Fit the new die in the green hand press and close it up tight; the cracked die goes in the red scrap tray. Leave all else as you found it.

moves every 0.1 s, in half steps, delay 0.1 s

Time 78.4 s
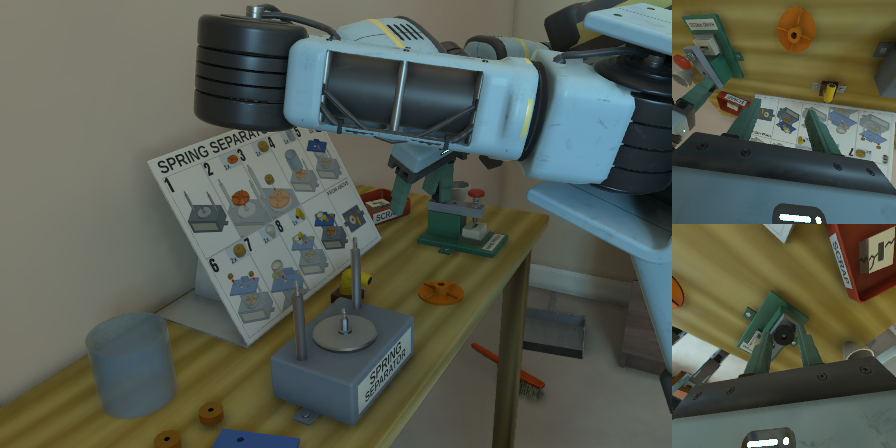C523 R544606517501600500450500586034e617547542 L522587467481588543426516434062e479525390

R498498501500388500500
R500500500500388500500
R500500500500386500500
R500500500500388500500
R500500500500388500500
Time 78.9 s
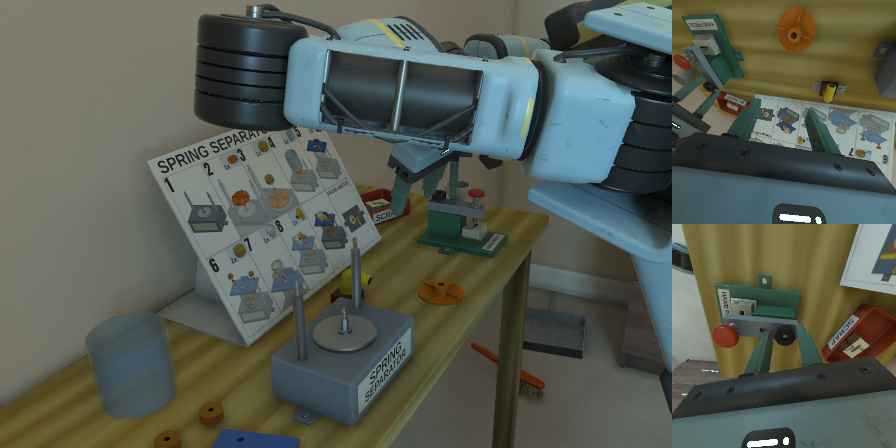C523 R543606517500600501400500500034e617546542 L522587467481588543426516434062e479525390

R500500500500386500500
R500500500500388500500
R500500500500388500500e498488501
R500500500500386500500
R500498500502388499500
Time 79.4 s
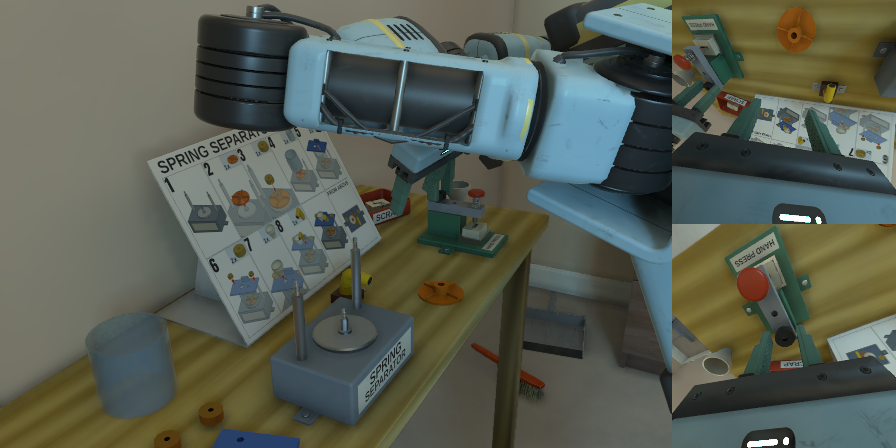C523 R543606517500600500450500413034e617544543 L522587467481588543426516434062e479525390

R500498500500388500500
R500500500500392500500
R500502500500430500500
R499500498500472500500
R500500500
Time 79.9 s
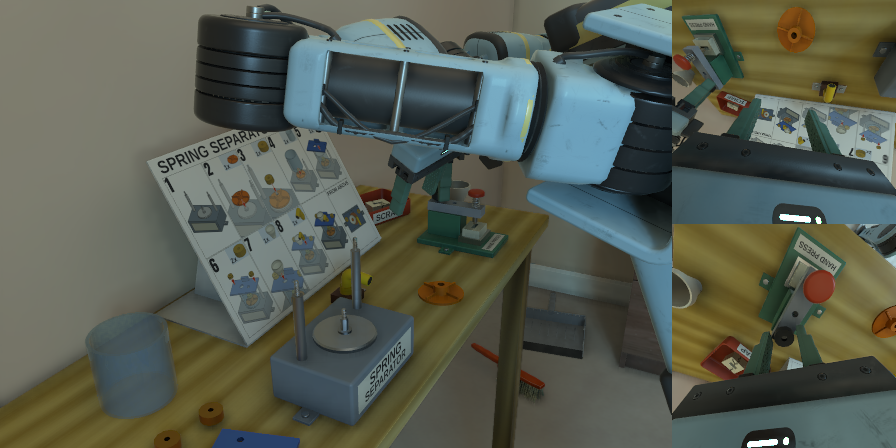C523 R543606517500600500520500402034e617544543 L522587467481588543426516434062e479525390

R500500500
R500500500500506500484
R500500500500542500500
R500500500500586500500
R500500500500608500500
